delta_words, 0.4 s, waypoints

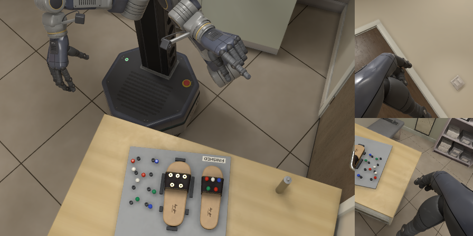R -336 1095 666, 34 94 -4, -33 8 -94, 96, tips 15 -12 123, 21 106 124, 4 106 125, -13 107 122, -28 104 102. L 136 906 534, 55 53 -65, -30 85 43, 72, tips 15 12 123, 15 -106 124, 6 -43 74, -10 -40 66, -22 -39 60. Camera 1382, -2 91 42, 100 2 0

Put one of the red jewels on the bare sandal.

R right 0 tipaway 0 L left 83 down 113 near 46 tipaway 5 cw 13 tipleft 21 close 1t500500500i500500500m500500500r500500500l500500501
